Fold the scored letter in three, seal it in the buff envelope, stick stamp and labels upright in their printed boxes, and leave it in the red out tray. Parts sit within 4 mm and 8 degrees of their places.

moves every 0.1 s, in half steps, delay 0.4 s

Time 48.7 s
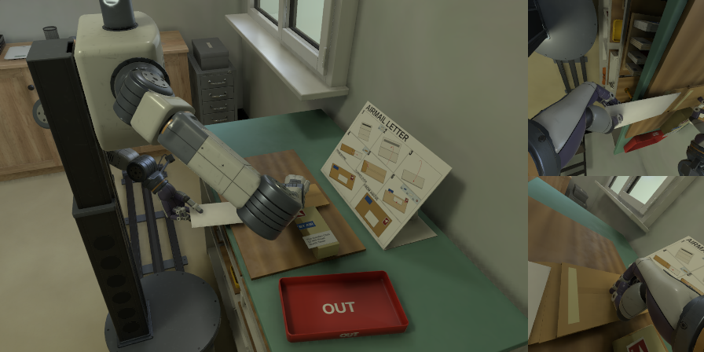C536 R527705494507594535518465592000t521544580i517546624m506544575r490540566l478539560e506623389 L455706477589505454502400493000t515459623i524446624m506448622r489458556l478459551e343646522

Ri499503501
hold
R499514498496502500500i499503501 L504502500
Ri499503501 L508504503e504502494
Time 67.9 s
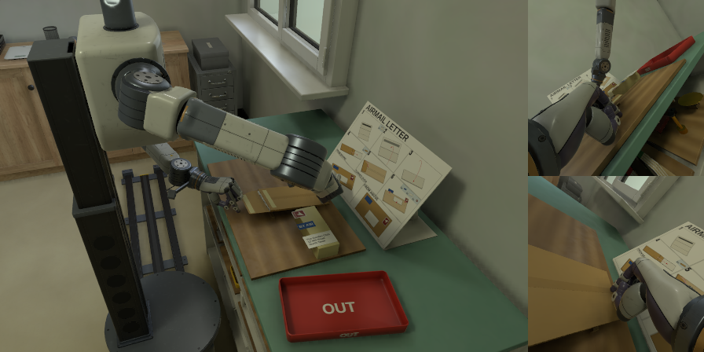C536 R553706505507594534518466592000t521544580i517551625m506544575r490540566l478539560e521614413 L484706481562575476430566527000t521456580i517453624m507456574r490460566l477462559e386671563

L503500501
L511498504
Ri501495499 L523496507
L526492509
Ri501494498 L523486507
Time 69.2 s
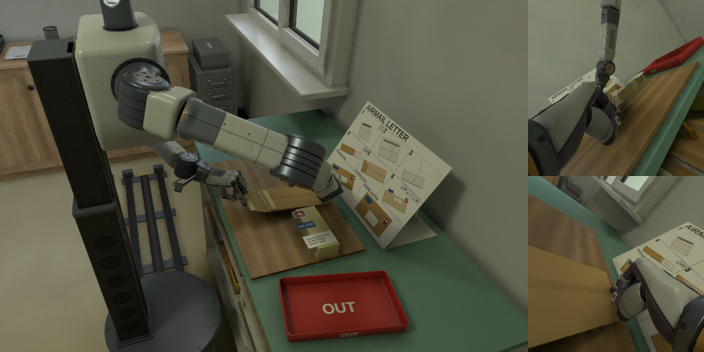C536 R553706505507594534518465592000t521544580i517548625m506544575r490540566l478539560e521614414 L490699484562575476431567527000t521456580i517453624m507456574r490460566l477462559e391671566

L554494518508514518500
Ri501492497 L554506518511514519500
R498508496i502491496 L548520516511514519500e598460545
R500506496i501493497 L541530513508514518500
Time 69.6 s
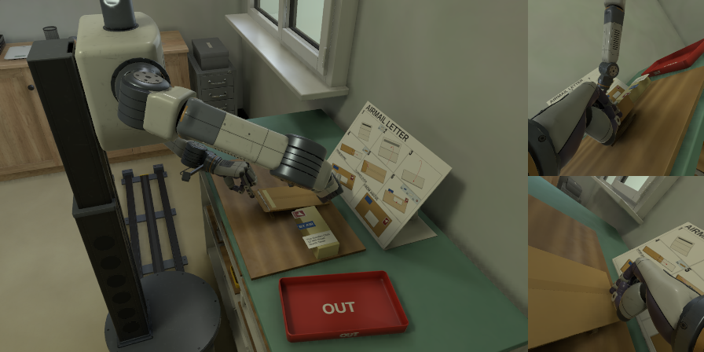C536 R553706505507594534518465592000t521544580i517547624m506544575r490540566l478539560e521614414 L498693486557579475428562532000t521456580i517453624m507456574r490460566l477462559e406670574

R498504496i501494497 L526536509505510511500
R498500496 L513536505
R498498496i501495498 L503532501
R498496496 L497526499
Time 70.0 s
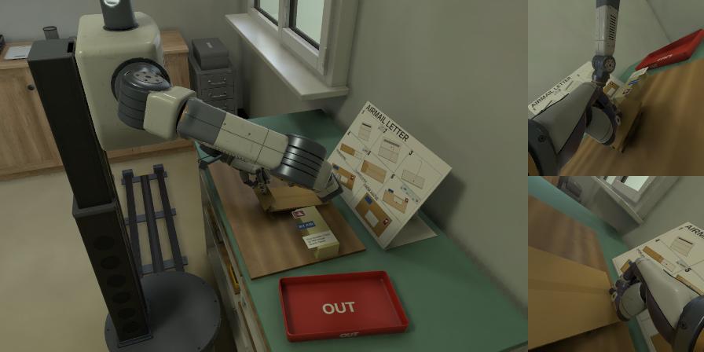C536 R553706505507594534518465592000t521544580i518545623m506544575r490540566l478539560e521614414 L506695489545586476425551542000t521456580i517453624m507456574r490460566l477462559e421665581

R498492496 L497522499
R498484496 L499520498
R493466490504502498500i501496498 L500518500
R487452480508504499500i499500500 L497516499
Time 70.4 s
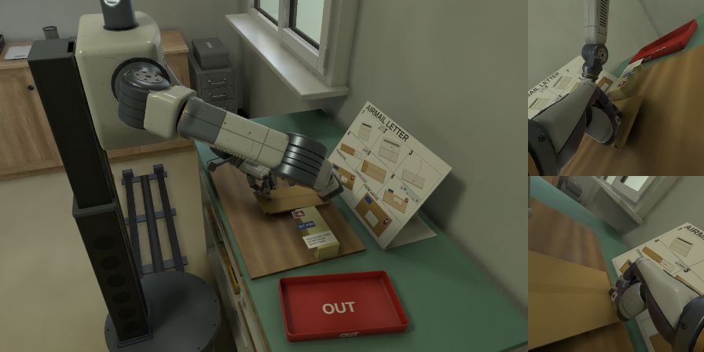C536 R553705505507594534518466592000t521544580i518542622m506544575r490540566l478539560e522613413 L509702491540588476425547546000t521456580i517453624m507456574r490460566l477462559e426663582

R471454454514506496500i499502501
R460462434520508496500
R453470418524512494500i500502501
R455468417527512492500i500502501
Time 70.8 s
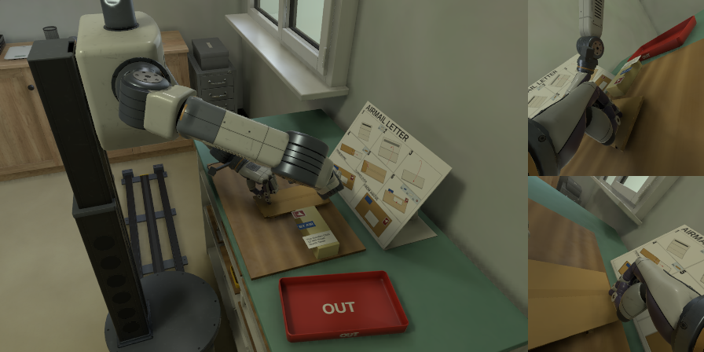C536 R552700504507594535519465592000t521543581i519542622m506544575r490540566l478539560e520610407 L509705491541588475425548546000t521456580i517452624m507456574r490460566l477462559e424664581

R453468418527512492500i500502501
R454468420525512493500i499502501e414506413
R456472423524510494500
R461474430523510492500
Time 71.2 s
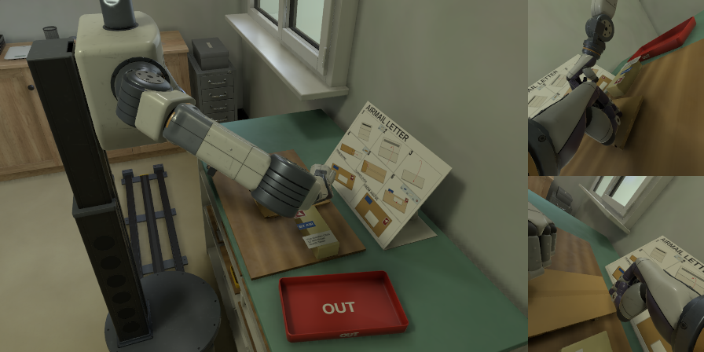C536 R545692491513588546523452585000t521544581i518545624m506544575r490540566l478539560e506617384 L509705491541588475425548546000t521456580i517452625m507456574r490460566l477462559e424664581

R472484451517506495500 Li500501500
R485492476
R498498494
R501502497501500502500
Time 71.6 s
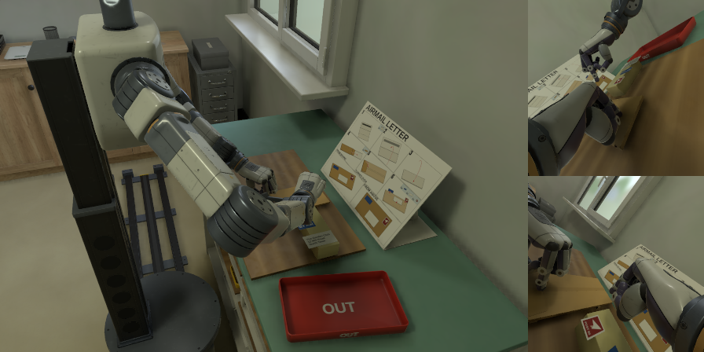C536 R537686478521580557526440575000t521544580i517547624m506544575r490540566l478539560e493617372 L509705491541588475425548546000t521456580i517452625m507456574r490460566l477462559e424664581

hold
R502502499 Li500502499
hold
Li501503499
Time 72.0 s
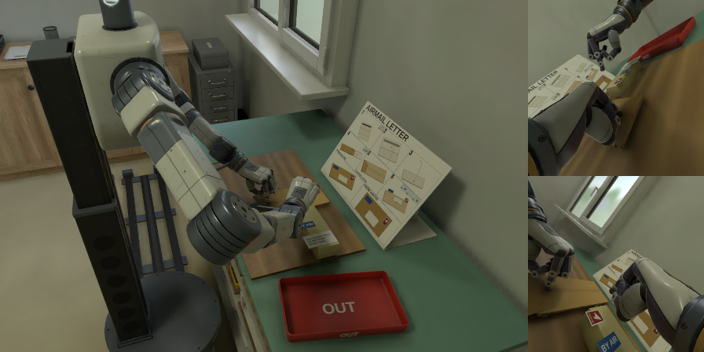C536 R533683472524575562526433570000t521544580i517546624m506544575r490540566l478539560e488615367 L509705490541588475425548546000t521456580i517451625m507456574r490460566l477462559e424664581

hold
R502504499 Li501505498
Li500504499
hold
L500516500
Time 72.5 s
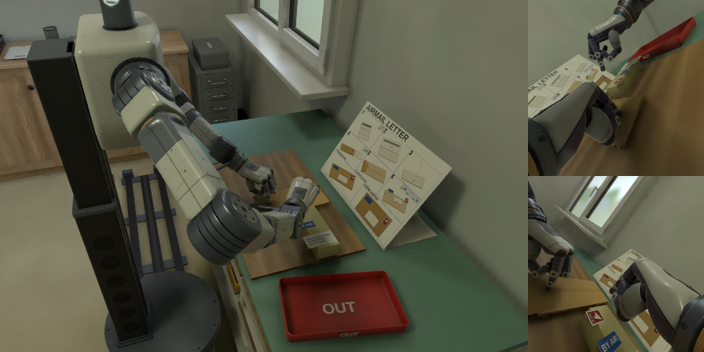C536 R533684472524575562527433570000t521544580i517546624m506544575r490540566l478539560e488615367 L509705491541588475425548546000t521456580i517451625m507456574r490460566l477462559e424664581

R503500501
hold
Rt500501502i499505501
Rt499500514i498518504m500501511
Rt497484536i499537504m499511532
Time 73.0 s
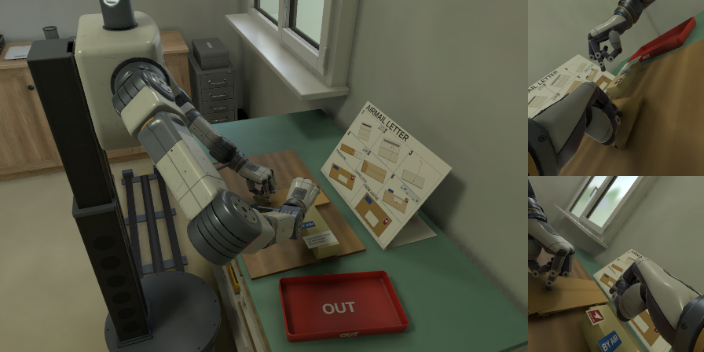C536 R533684472524575562527433570000t521544580i517546624m506544575r490540566l478539560e488616367 L509705490541588475425548546000t521456580i517452625m507456574r490460566l477462559e424664581

Rt495455541i503548501m499541547
Rt495445527i505541498m500554539l501500500
Rt497460509m500546518
Rt499480499i505517496m502528503
Rm501513499
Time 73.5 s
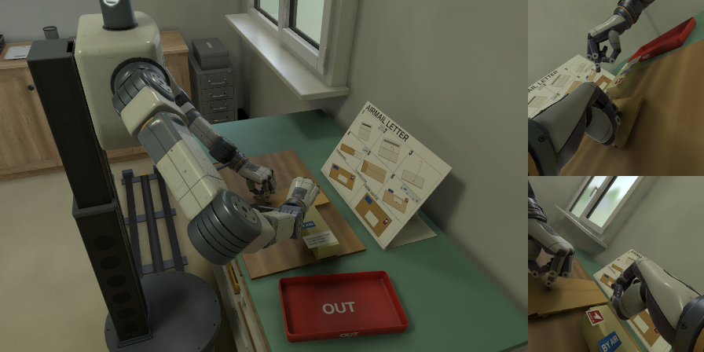C536 R533684472524575562527433570004t519539605i516568629m505547597r490540566l478539560e488616367 L509705490541588475425548546000t521456580i517452625m507456574r490460566l477462559e424664581

hold
Li501504499
R491502500504504498500t500511501i500488501m500488500 L503504501502500504500
R474502500507508497500t500516501i500488501 L505486502
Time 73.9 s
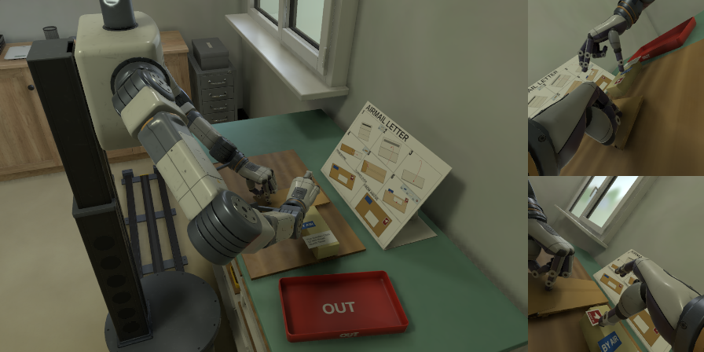C536 R533684472524575562527433570096t515489623i522601626m506602626r490540566l479539560e488616367 L509705490541588475425548546000t521456580i517452625m507456574r490460566l477462559e424664581

R457504501510512493500t500515501i500487500m500488500 L528472510502506504500
R451502502512514493500t500512500i500490500m500488500 L564466522503516503500
R451502502512516493500t500513500i500488500m500488500 L597472536504520505500i499499500e626412548
R451504504510516493500t500513500i500488500m500488500 L610480542505522507500
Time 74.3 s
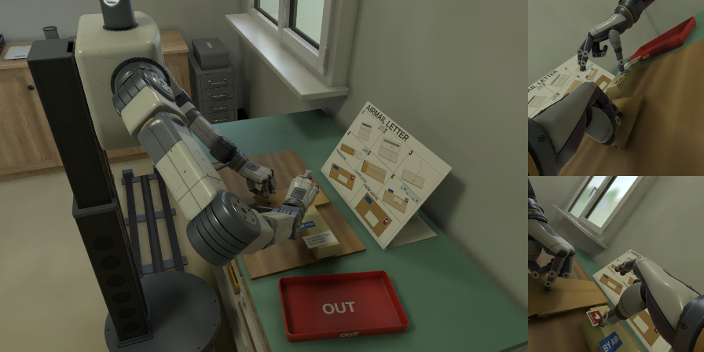C536 R532684472525573563527432568090t515494624i524598626m506600625r490540566l479539560e487616367 L509705491540588475425547546000t521456580i518453624m507456574r490460566l477462559e424664581

R453504503510516493500t499500500i500494500 L607490541502518506500
R451502504512514493500t500509499i500496500m500495499r500500499l500501499 L600500535502512504500i500498501
R449502503512514493500t500502500i500496500m500496500r500500501l500501500 L592510532i499496502
R447504503512516493500r500500501 L592516530i500498501
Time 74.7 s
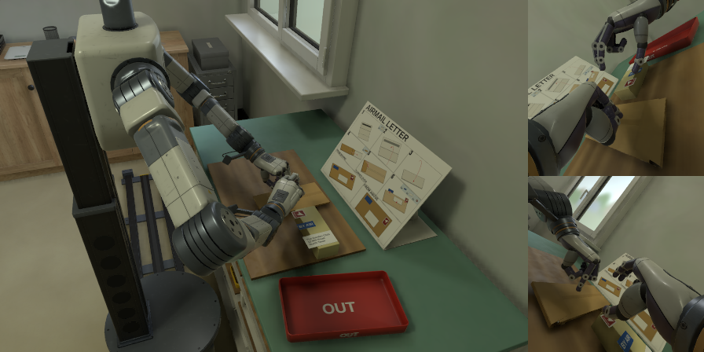C536 R522684472536566565531425559054t515513625i524582626m506583625r490540566l479539560e480621364 L525699496534590473429543556000t521456580i518455623m507456574r490460566l477462559e446649589

R451506504510518493500t501508499i500494499m500495499r500501500l501500500 L579520527i500498501
R453508507510520493500t502521495i499489498m500489497r500500497l500500498e484538513 L556522519
R452510510510520493500t500499500i500501500m501500500r500500499l500499500 L531524511
R452512514510524493500m500503501r500500501 L511522504
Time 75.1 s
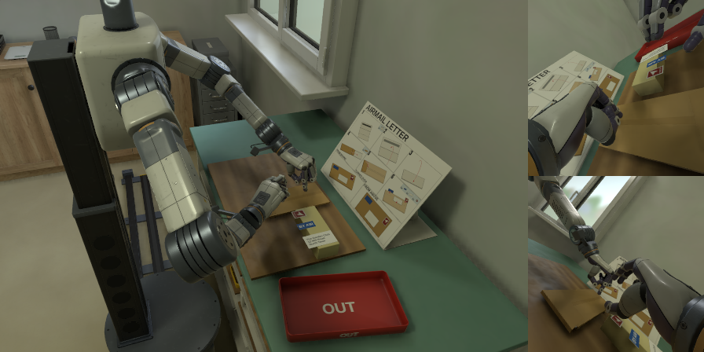C536 R512684473546559566533419550044t515517624i524576626m506577625r490540566l478540560e476626364 L544700503531591472432542560000t521456580i517453624m507456574r490460566l477462559e462636587

R453518518507528495500i501506501m500506502 L503518501
R459522522506532498500r500500501 L500512500
R467528523504534498500t500499500 L500510500i499499500
R471532528502536499500 L500508500
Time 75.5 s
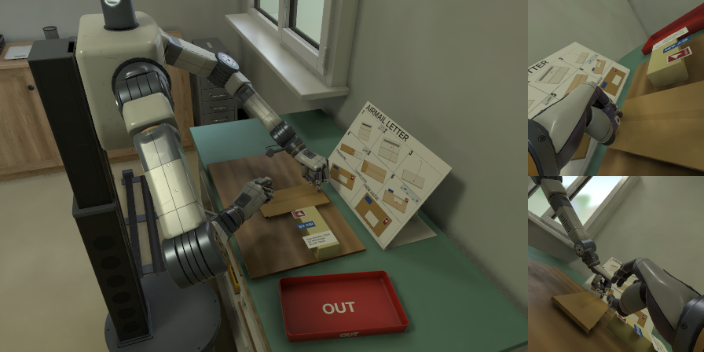C536 R505685474556553563535415540030t516527623i523572625m506572624r490540565l478539559e474631366 L552704505531591472432542560000t521456580i518453624m507456574r490460566l477462559e467633583

R473534529500538500500 L500506500
R478534529500536500500 L500508500i499498501
R485538526500532500500
R498538520498520501500 Li499497501
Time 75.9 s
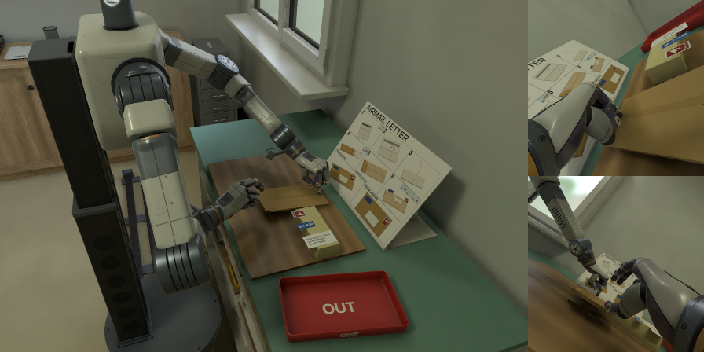C536 R498690478570550551541413529043t515518624i524575625m506576625r490540566l478539560e466645373 L552706506531591472432542560000t521456580i517453624m507456574r490460566l477462559e467635582

R506530513498512501500
R509518505
R503508503500502500500
L500508500
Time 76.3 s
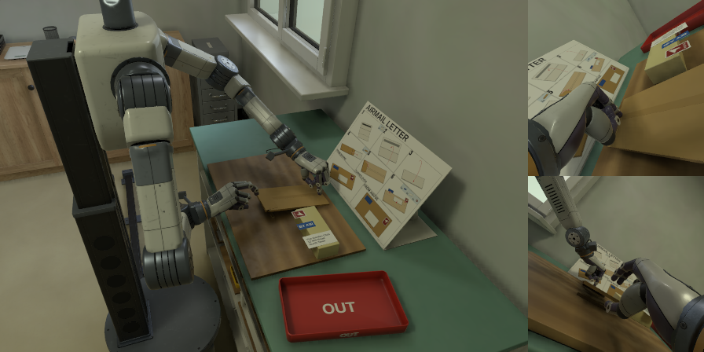C536 R494697483580550534546413519042t515518624i524575625m506576625r490540566l478539560e456659385 L552706506532591472432542560000t521456580i517452625m507456574r490460566l477462559e467635581

hold
R502500499
Re509500500
Li499500500
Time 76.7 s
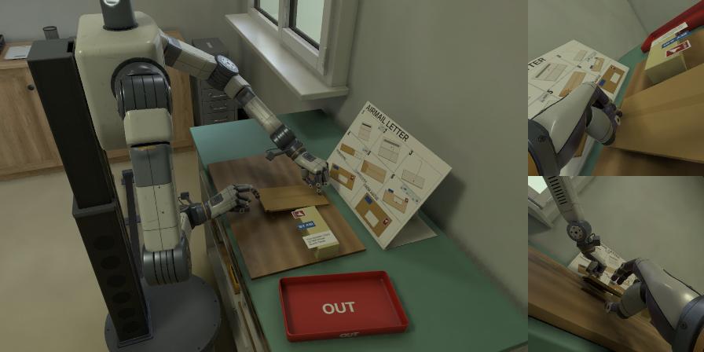C536 R495700484581550530547413518042t515518624i524575625m506576625r490540566l478539560e453663389 L552707506532591472432542560000t521456580i517451625m507456574r490460566l477462559e467635581

Li499500500
R503502501t500505500i500495500m500495500 Li500501500
R511502504
R518504507t500505500i500495500m500495500
R524504509t500504500i500497500m500496500
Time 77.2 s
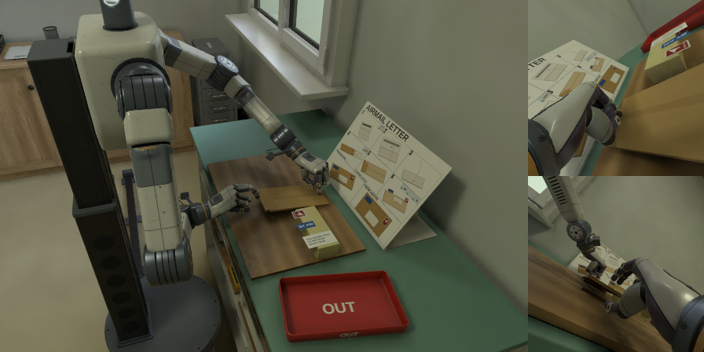C536 R495700484581550531547413518042t515518624i524575625m506576625r490540566l478539560e454663390 L552707506532591472432542560000t521456580i517451625m507456574r490460566l477462559e466635581

R526504509t500506499i499497500m500496499r500500499l501501499
R526504509t500502500i500499500m500499500r500500501l501500500
R523504507t500507499i499496499m500496499r500500499l500500499
R523504507t500499500i501500500m500501500r500500501l500500501
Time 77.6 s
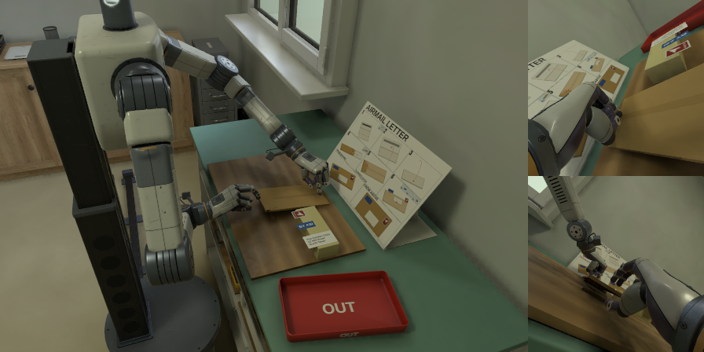C536 R496700484581550531547413518033t515523624i524571625m506571625r490540566l478539560e455663390 L552707506532591472432542560000t521456580i517451625m507456574r490460566l477462559e467635581

R524504509
R524504509t500496501i500502501 Li500501500
R523504507
R515502504
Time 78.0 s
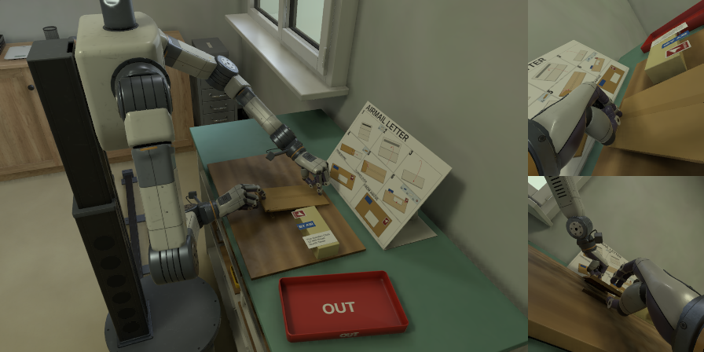C536 R501701486581550531547413518026t515527624i524568625m506568625r490540566l479539559e457664392 L552707506532591472432542560000t521456580i517452625m507456574r490460566l477462559e467635581

Li500501500
hold
hold
hold
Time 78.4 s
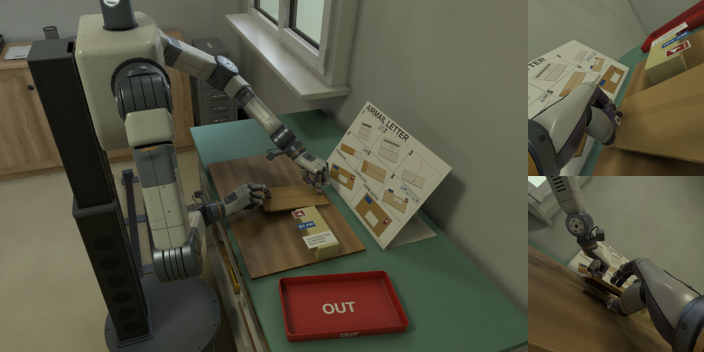C536 R505702488581550531547413518028t515525624i524569626m506569625r490540567l479539560e458664393 L552707506532591472432542560000t521456580i517452625m507456574r490460566l477462559e467635581

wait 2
R500502500 Li500502499
hold
Li500503499
Li500501500
hold
Rt500506500i500494500m500496501 Li500502499
R500500500501500497500
R500498500503500497500t500506500i500493500m500495500
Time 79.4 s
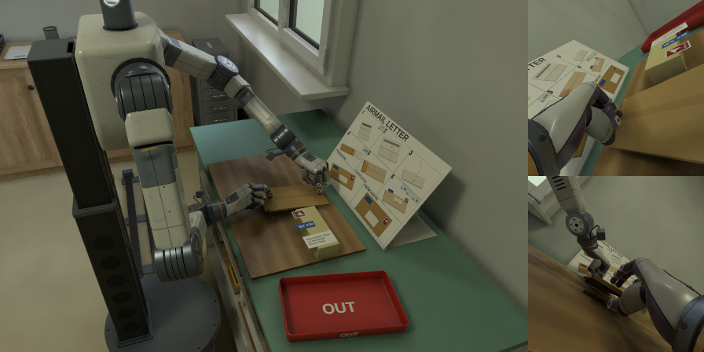C536 R506702488581550531547413518029t515525625i523569626m506569625r490540567l479539560e458664394 L552707505532591472432543560000t521456580i517452625m507456574r490460566l477462559e467635581

R502498499502500495500t500505500i500493500m500494500 Li500504499
R502498499502500495500t500505500i500494500m500494500 Li500503499
Rt500505500i500493500m500495500
R500500500500500496500t500505500i500493500m500494500
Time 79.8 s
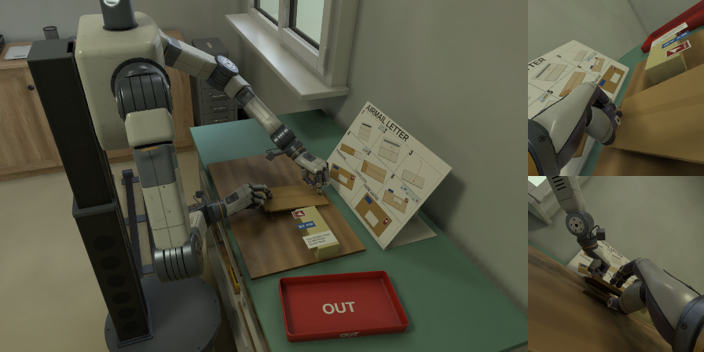C536 R506702488582549531546413517020t515530625i523564626m506565626r490540567l479539560e458664394 L552707505532591472432543560000t521456580i517452625m507456574r490460566l477462559e467635581

R500500500502500495500t500505500i500497499m500494500 Li501504499
R501500502502500495500t500500499m500494500 L499500503
R503500501503500497500t500504499i499494498m500498499 L499486503i500503499
R503494501502500495500t501519493i498488496m499493495r500500498l500500498 L489470516i500502499
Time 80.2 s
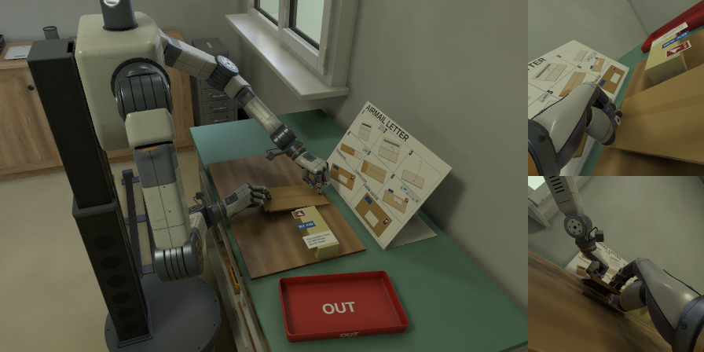C536 R506701488583546531544411516009t515535625i524558626m506559626r490540567l479539560e458665394 L552707505532590472432543560000t521456580i517452625m507456574r490460566l477462559e467635581

R503482501502500490500t504534485i496482494m499487492r500500497 L474462540
R503470501503500488500t506542477i494478490m499482489l501500497e512498502 L455464563i500499501
R505464502504500485500r500500497l501501497 L447466573
R510462502507500482500r500500497 L443468569
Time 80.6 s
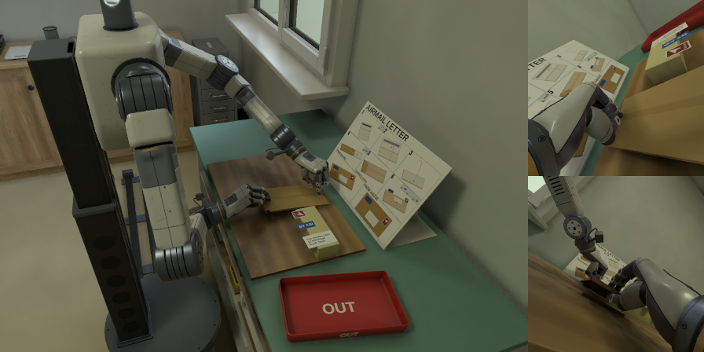C536 R506701488584543532540410515006t515534625i524554626m506555626r490540567l479539560e458665395 L552705506531591472432542560000t521456580i518455624m507456574r490460566l477462559e466633584

R512456503509500476500t506539478r500500497l501500498 L438472562i499498501
R515450504510500474500r500500497l500500498 L431476556
R516446506511500471500 L427476553
R513456505509500476500t506538479i493478489r500500497l500500498 L427478552
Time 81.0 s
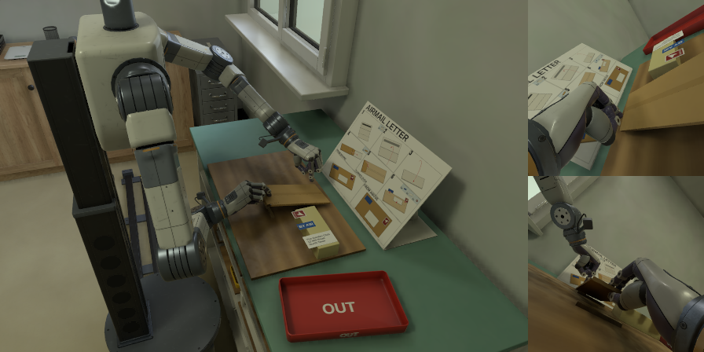C536 R507696488587536533533407513002t515537624i525553626m505554625r490540563l479539557e460665395 L545699516532591472432542560000t521456580i518455624m507456574r490460566l477462559e460629595

L430480550
R502494499m500481488r500501498l500501498 L443484540
L467490523
L486496508
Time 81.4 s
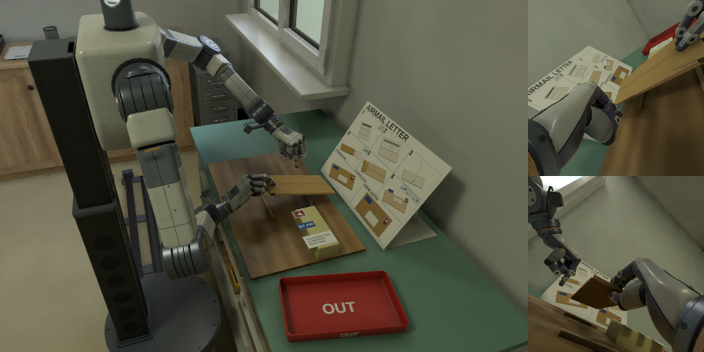C536 R510684489592516535515401505001t514538624i525553626m505555625r490540560l479540554e463665397 L530692529532591472432542560000t521456580i517452624m507456574r490460566l477462559e443624610

Rt507538479r499501499l500501499
hold
hold
Rr500501499
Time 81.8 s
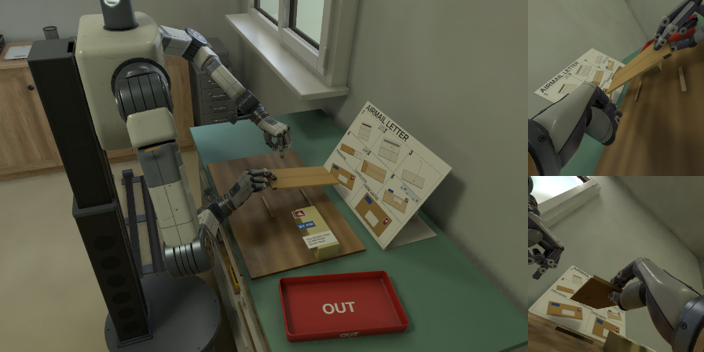C536 R510682490593512535512401504001t514538624i525553626m506555625r490541558l479541552e463665397 L520690536532591472432542560000t521456580i517452624m507456574r490460566l477462559e435621615

R500498500504502505500
R502490499527502523500e495502504
R502478499552502545500e485506505
R499472498569502557500e477508503
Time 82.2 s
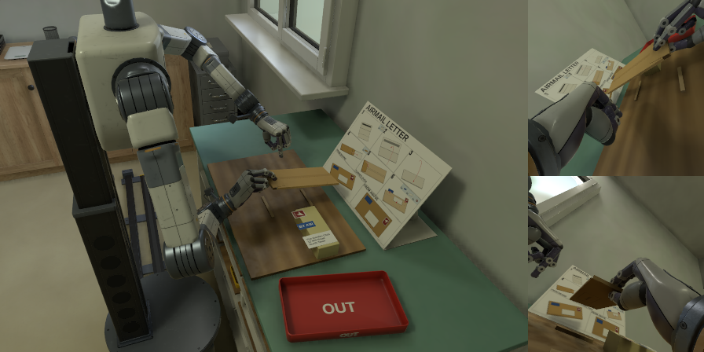C536 R511682490593512535512401504001t515538624i525553626m506555625r490542557l478542551e463665397 L520690536531591472432542560000t521456580i517452624m507456574r490460566l477462559e435621615

R498474496574504559500e471510504
R498478496577506556500e470510506
R498480496578508553500e469510509
R498486496579510551500e468512512
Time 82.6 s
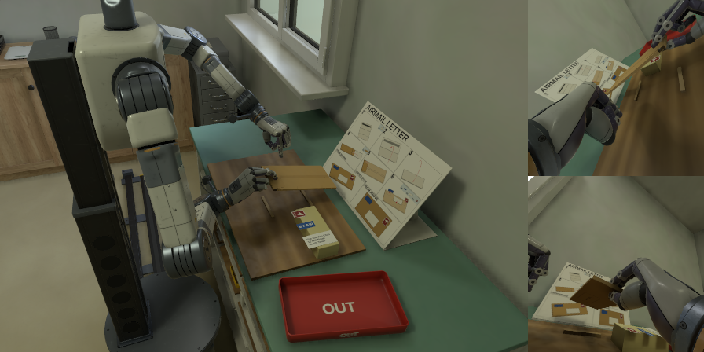C536 R511680489588525540536410476001t515538624i525553626m506555625r490542556l478542551e461666397 L520690536531591472432542560000t521456580i517452624m507456574r490460566l477462559e435621615

R498488494580514548500e466512513
R494494496579516546500e463512514
R492498497579518546500t508538479i493477488r500501499
R492504497578520544500
